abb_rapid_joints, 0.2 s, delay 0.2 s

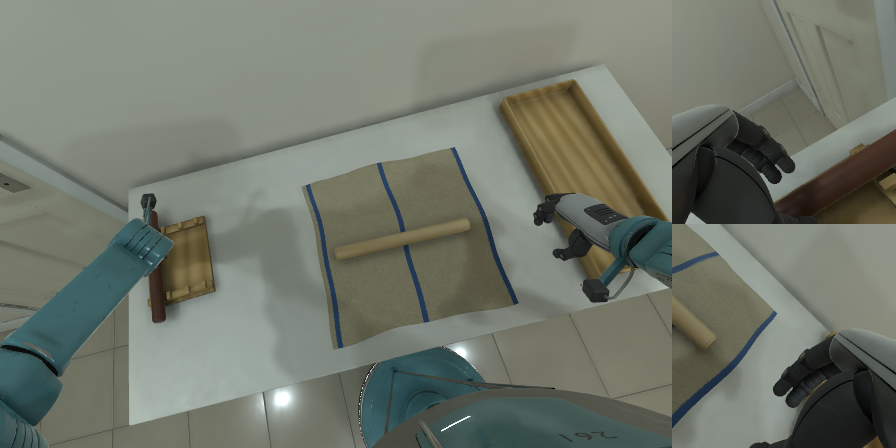R joints 3 34 -20 143 12 -94 39, 352 -217 965, 0 0 -100, 100 0 0, 46, tips 15 17 124, 21 77 126, 4 77 125. L joints 85 57 -115 78 50 -69 139, 511 533 911, 25 2 -97, 7 -100 0, 43, tips 15 -19 124, 21 -76 126, 4 -77 125. Torso joints 388. Base. Camera 240 126 1542, 37 2 -93, -22 -97 -10
T_ROB_R: MoveAbsJ [2.8,34.3,-20.2,143.1,11.8,-94.4,38.6], vmax, fine, tool0;
T_ROB_R: g_MoveTo 45.5;
T_ROB_R: Set_thumb [15.4,16.6,124.3];
T_ROB_R: Set_index [21.1,77.1,125.5];
T_ROB_R: Set_middle [4.2,77.2,125.3];
T_ROB_L: MoveAbsJ [85.0,57.4,-114.9,77.6,49.6,-68.9,139.4], vmax, fine, tool0;
T_ROB_L: g_MoveTo 43.2;
T_ROB_L: Set_thumb [15.1,-18.6,124.2];
T_ROB_L: Set_index [20.9,-76.2,125.7];
T_ROB_L: Set_middle [3.7,-77.2,125.1];
Set_torso [387.5];
Set_base [0.0,0.0,0.0];

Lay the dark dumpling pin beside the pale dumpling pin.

T_ROB_R: g_MoveTo 45.8;
T_ROB_R: Set_thumb [15.5,16.4,124.3];
T_ROB_R: Set_index [21.0,77.7,125.7];
T_ROB_R: Set_middle [4.2,77.1,125.4];
T_ROB_L: MoveAbsJ [82.4,55.9,-114.7,75.2,48.9,-67.0,140.5], vmax, fine, tool0;
T_ROB_L: g_MoveTo 43.7;
T_ROB_L: Set_thumb [14.7,-17.0,124.2];
T_ROB_L: Set_index [20.9,-75.8,125.7];
T_ROB_L: Set_middle [3.6,-76.0,125.1];
Set_base [-0.1,0.1,0.0];
